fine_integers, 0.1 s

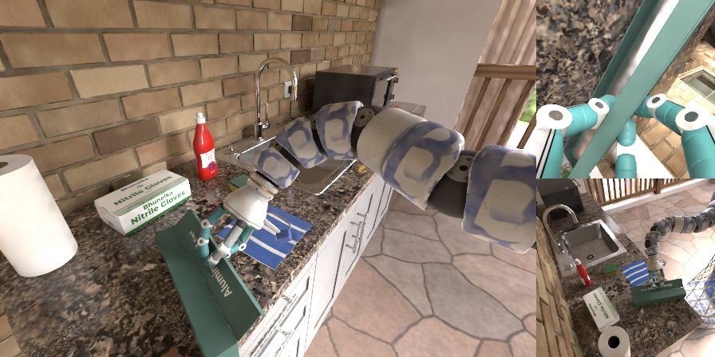R 695 190 981, 0 72 -69, 1 69 72, 13, tips 0 -15 147, 12 7 146, -12 7 146. Camera 352 292 1345, 72 -49 -50, -57 -82 -1
69500,19034,98063,-142,-28903,-12270,1257,0,-1524,14681,1185,727,14632,-1161,730,14624

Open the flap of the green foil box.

69481,19395,97946,-108,-29310,-11407,1183,0,-1466,14630,1183,655,14622,-1196,650,14625
